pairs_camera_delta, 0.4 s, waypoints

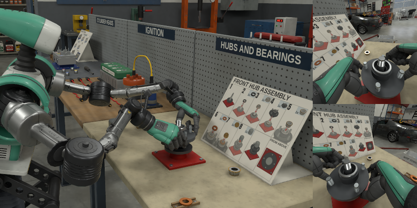R 68 144 1261, 29 66 69, 90 6 -43, 30, tips 9 16 124, 14 79 125, 6 43 71, -10 41 63, -21 39 57. L 111 118 1341, -17 96 -23, -90 -6 44, 26, tips 5 -20 123, 14 -77 125, 6 -44 73, -10 -40 65, -21 -39 59. Base. Camera 572, 1 -96 -28

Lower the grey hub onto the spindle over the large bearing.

R: position x=-4 y=+1 z=-9 rotation rx=+0.1 ry=+0.1 rz=-0.1 grip=-4 thumb thumb_x=+7 thumb_y=+1 thumb_z=+1 index index_x=+1 index_y=-2 index_z=+1 middle middle_x=+0 middle_y=+0 middle_z=+0 ring ring_x=+0 ring_y=+0 ring_z=+0 little little_x=+0 little_y=+0 little_z=+0 | L: position x=+3 y=-2 z=+4 rotation rx=+0.0 ry=+0.0 rz=+0.1 grip=-16 thumb thumb_x=+10 thumb_y=-2 thumb_z=+1 index index_x=+1 index_y=+4 index_z=+0 middle middle_x=+0 middle_y=+0 middle_z=+0 ring ring_x=+0 ring_y=+0 ring_z=+0 little little_x=+0 little_y=+0 little_z=+0 | base forward=+0 left=+0 turn_left=+0.0
